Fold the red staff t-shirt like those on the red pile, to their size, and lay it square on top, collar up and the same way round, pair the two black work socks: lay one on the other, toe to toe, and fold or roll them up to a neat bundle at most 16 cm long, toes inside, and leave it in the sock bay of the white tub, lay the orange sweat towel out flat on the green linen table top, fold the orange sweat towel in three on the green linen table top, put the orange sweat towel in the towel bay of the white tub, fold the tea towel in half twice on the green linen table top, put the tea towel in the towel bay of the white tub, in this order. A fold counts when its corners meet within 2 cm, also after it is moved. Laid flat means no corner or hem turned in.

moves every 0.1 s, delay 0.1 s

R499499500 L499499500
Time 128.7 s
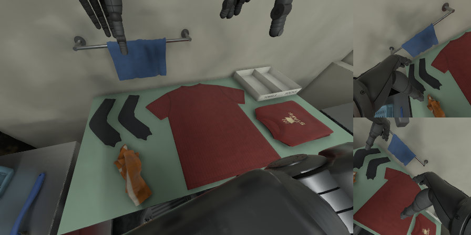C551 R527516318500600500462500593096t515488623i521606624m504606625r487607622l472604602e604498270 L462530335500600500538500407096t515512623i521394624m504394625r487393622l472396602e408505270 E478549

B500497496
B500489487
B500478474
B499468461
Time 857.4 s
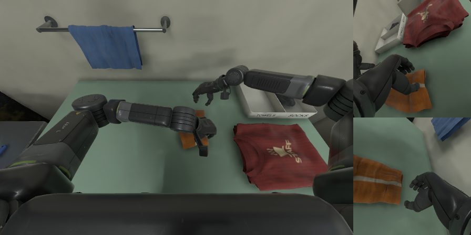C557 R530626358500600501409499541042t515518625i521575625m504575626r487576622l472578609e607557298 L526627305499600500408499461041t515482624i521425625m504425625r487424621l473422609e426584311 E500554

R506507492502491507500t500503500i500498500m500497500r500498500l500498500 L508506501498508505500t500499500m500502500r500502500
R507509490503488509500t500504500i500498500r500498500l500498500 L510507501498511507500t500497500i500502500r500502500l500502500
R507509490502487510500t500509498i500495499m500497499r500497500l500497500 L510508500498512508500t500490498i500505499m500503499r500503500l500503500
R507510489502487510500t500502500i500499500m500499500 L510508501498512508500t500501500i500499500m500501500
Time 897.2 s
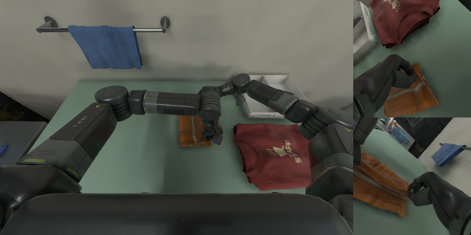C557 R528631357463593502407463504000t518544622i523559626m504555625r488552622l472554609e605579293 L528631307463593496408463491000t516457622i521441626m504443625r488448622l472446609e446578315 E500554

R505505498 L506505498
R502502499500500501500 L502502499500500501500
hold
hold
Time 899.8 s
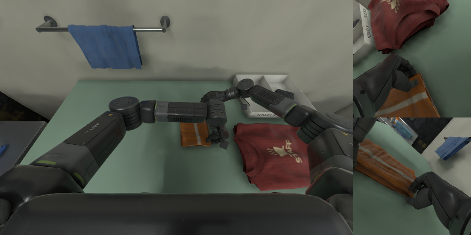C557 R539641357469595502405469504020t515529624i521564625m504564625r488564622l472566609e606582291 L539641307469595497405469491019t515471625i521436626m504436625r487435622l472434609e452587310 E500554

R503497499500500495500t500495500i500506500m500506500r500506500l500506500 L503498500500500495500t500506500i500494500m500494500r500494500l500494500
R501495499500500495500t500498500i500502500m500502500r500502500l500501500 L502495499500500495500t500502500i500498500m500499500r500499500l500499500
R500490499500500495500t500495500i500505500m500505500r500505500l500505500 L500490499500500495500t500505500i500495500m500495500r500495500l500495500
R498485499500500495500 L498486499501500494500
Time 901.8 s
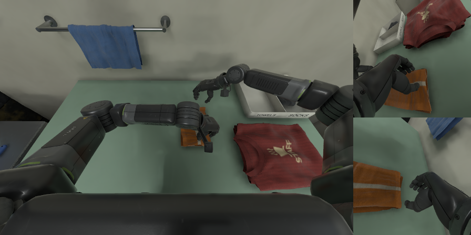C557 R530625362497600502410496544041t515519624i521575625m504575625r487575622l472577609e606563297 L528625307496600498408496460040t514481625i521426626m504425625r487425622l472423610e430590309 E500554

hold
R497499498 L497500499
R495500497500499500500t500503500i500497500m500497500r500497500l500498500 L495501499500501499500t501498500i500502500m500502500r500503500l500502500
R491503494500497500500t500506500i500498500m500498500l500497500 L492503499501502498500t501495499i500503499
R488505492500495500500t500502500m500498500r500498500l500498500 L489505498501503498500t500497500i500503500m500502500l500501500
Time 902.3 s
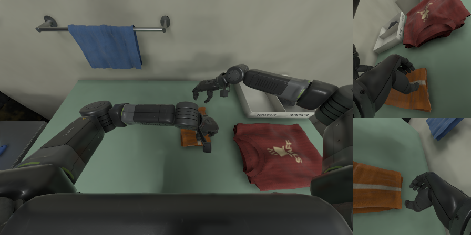C557 R529626361496600502410496543038t515520625i521573625m504573625r488574622l472576609e606563297 L527626307497600499408497461038t515480625i521427626m504426625r487426622l472424610e429590309 E500554

R484506491500494500500t500503500i500498500m500498500r500497500l500496500 L486507499501504498500t500497500i500502500r500503500l500503500
R483506490500494500500t501511498i500493499m500496499r500495500l500494500 L484507499501504497500t501489498i500506499m500503499r500505500l500506500
R483507490500493500500t500504500i500496500m500495500l500496500 L484507499501504497500t500497500i500504500m500505500l500504500e477500493
R483507489501493500500t500503500i500496500m500495500r500495500l500495500 L484508498501504497500t500497500i500504500r500505500l500505500
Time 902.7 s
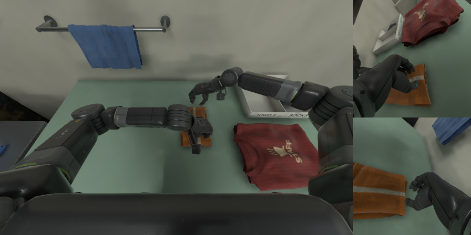C557 R524628358496600502407496536026t516528624i521568625m504570625r488569622l472571609e604565299 L522629307500600500406500466026t516472623i521432625m504429625r487431622l472429610e422592307 E500554

R483507490501493501500t499500501i500497501m500496501 L484508499501504498500t499500501i500503501m500504501l500504500
R483507489500494501500t500503500i500499500m500499500r500495500l500495500 L484508499500504498500t500498500i500504500m500505500r500505500l500506500
R482506490500494501500t501513496i500494498m500497498 L484508499501504497500t500497500i500505500m500506500
R482506490500493500500t500503500i500495500m500495500r500496500l500495500 L484508499501504497500t500497499i500503499m500502499r500505500l501505500
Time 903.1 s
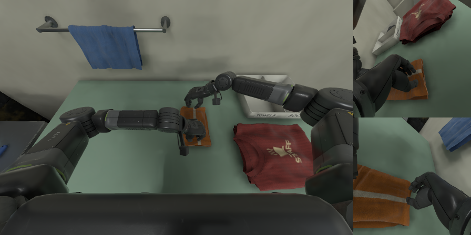C557 R517632355495600502404495528020t515530624i521566625m504566625r488564622l472566609e602568301 L516632307503600501404503471020t515471624i521436625m504435626r487436622l472435610e414592304 E500554

R484507490500494500500t499501501i500497501r500497500 L485507498501504497500t501487497i500507498m500503499
R485506491500494500500t499498502i500498501m500496501r500497500 L486506499501504498500t500498500i500503500m500504500r500503500
R490504493500496500500t500502499i500498499m500499499 L490504499t499500501i500502501
R493503496500497500500t501512496i500492497m500496498 L493504499500502499500t499503501i500498501m501500500
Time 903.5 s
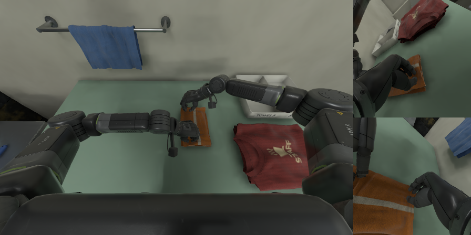C557 R512635351495600502402495520012t515534624i521561626m504560626r488560622l472562609e598570302 L511635307507600502403507476008t516464623i521441625m504440625r487441622l473438610e407593300 E500554

R497507497t500503500i500498500m500499500 L497508499t501490497i500505498m500502498
R499513498t500507499i500497500m500497500 L499513499t500501500i500501500m500501500
R500515499t501511496i500495498m500496499 L500515499t501494499i500504499m500503500
R500513499t500495501i500502500m500500501 L500513499t501490496i499506498m500504499
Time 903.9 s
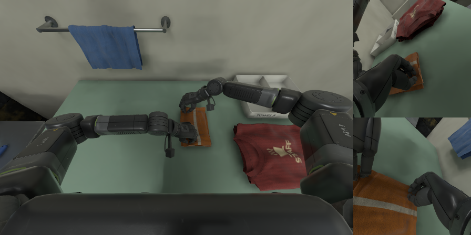C557 R510637351495600501402495518002t515540623i521557625m504558625r488559622l472562609e597572303 L510638307508600502403508477003t516461622i521444624m504442624r487441622l473439610e405594299 E500554

R500509499i500503501m500502501 L500509499t500503502i500498501m500499501
R500506499e499501501 L499506499t499505502i500498501m500499501r500505500l500505500
R500503501t500495501i500502501e498499502 Lt500501500i500500501m500500501r500506500l500507500
R501501502t499496501 L499503499t500499500r500506500
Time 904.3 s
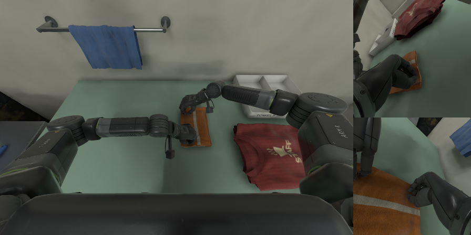C557 R511642351495600502402495518004t516538623i521557624m504557625r488559622l472562609e596574303 L510642307508600502403508477000t516459623i521446624m504444624r487443622l473441610e405595298 E500554

R502501504t499495502m500502501 Lt500502501
R503501506i500503502 Lt500503501i500499500l500502500
R503501507t498495502i500503502m500502501 Lt500503501r500502499
R504501508i500503501
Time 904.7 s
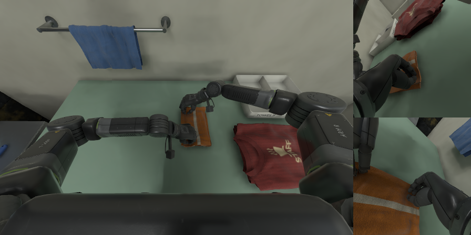C557 R511642352495600501402494518005t517537624i521557625m504558625r488559622l472562609e596574304 L510642307508600502403508477000t515459622i521446624m504444625r487448622l473446610e405595298 E500554

R504501507t497495501i500503501m500502501 Lt500504502
R504501508t497495500i500503500
R504501507t496494500
R503501506m500501500 Ll500501500
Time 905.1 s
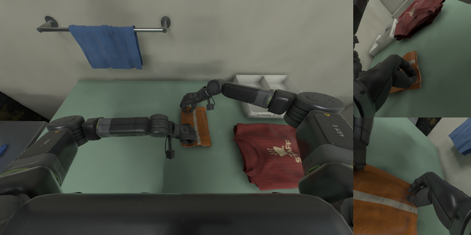C557 R512642355495600501402494518008t517536624i521559626m504559626r488559622l472562609e595574304 L511642307508600502403508477000t515459623i521446624m504444625r487449621l473447610e405595298 E500554

R503501504t496495501
hold
Rt499502500i500498500m500499500r500495500l501495500
Rt500507498i500496499m500497499r500494500l501494500
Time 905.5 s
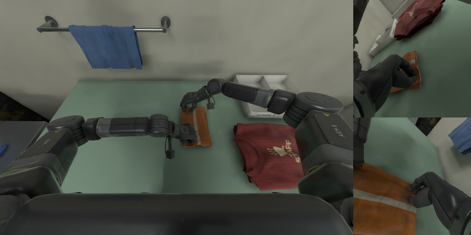C557 R512642355495600501402494518011t515534624i521560626m504559625r488559622l472562609e595575304 L510642307508600502403508477000t515459623i521446624m504444625r487449621l473448610e405595298 E500554

Rt501509497i500494498
Rt500507498i500496499m500497499r500497500l500497500
Rt500502500m500499500
hold
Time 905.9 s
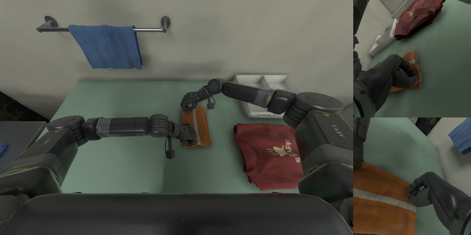C557 R512642356495600501402495518001t516541622i521556625m504557625r488553622l473556609e595575304 L510642307508600502403508477000t515459623i521446624m504444625r487449621l473448610e405595298 E500554

R501499500t500498501i499500500r500499500l500499500 L499501499
R501496500 L499498499
R501491500r500499500l500499500 L499492499
R501484500t499497500i500501500 L499486499500499500500
R500481500500504500500t499497500 L499482500500495500500t500504501i500498501r500499500l500499500
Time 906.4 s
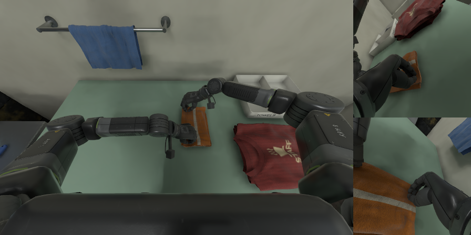C557 R513641355495600501402495518001t516540623i520555625m504556625r487552622l472554609e595574304 L510641306508600502403508477000t515460624i521446624m504444625r487449621l473448610e405595298 E500554

R500480500500509500500t500496501i501503501m500502501r500504500l500504500 L500483499499490501500t500504500i500497501m500498500r500495501l499495500
R500483501500514499500t500494501i501506501m500506501r500507499l500507500 L501485499499486501500t500505500i500494500m500495500r500492500l500493500
R501484503500516499500t500493501i500506500m500506500r500507499l499510500e506481500 L503487500499484501500t500507500i500493500m500493500r501493499l500491500
R502485504500516499500i500505500m500505500r500508500l500506500e504481501 L503488501499483502500t500504500i500496500m500496500r500492500l500492500
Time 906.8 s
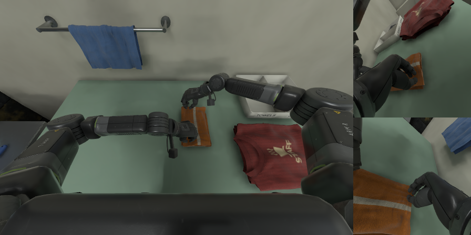C557 R513634356495600502404495528009t515535624i521559625m504559625r487555621l472557609e597569303 L510635307507600502406507467008t515465624i521442625m504442625r487445622l472443610e406595298 E500554

R503485506499516499500t500495500i500504500m500504500r500508501l500507500e503483501 L503488502499483502500t500505500i500495500m500495500r500491500l500491500
R504487507499516499500i500504500m500504500r500507501l501506500e502486501 L504490502499483502500t500504500i500496500m500496500
R504488509499516499500t500496500i500504500m500504500r500506500l500506500 L505491503500483501500t500505500i500494500m500494500r500494500l500494500
R505488510500516499500t500496500i500504500m500504500l500504500 L506492503500483501500t500504500e520504506
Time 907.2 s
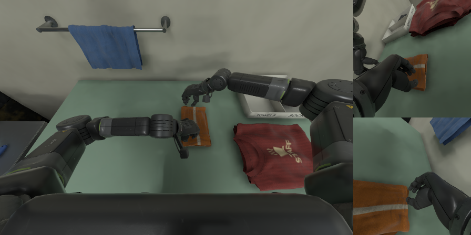C557 R514629358497600502412497548021t515529624i521565625m504565625r487565622l472567610e599563304 L511631308504600501416504446021t515471624i521435625m504435625r487434621l472433610e411598299 E500554

R506489512500516499500t500496500i500504500m500504500r500504500l500504500 L506492503499484501500t500505500i500495500m500495500r500496500l500495500
R507491513500516499500t500496500i500504500m500504500r500504500l500504500 L506493503499484502500t500504500i500496500r500496500l500496500
R507493515499516499500t500496500i500504500m500504500r500504500l500504500 L507495504499484502500t500505500i500496500m500496500r500495500l500495500
R507494515499516499500t500495500i500504500m500504500r500504500l500504500 L508496504499484502500t500505500i500496500m500496500r500495500l500496500
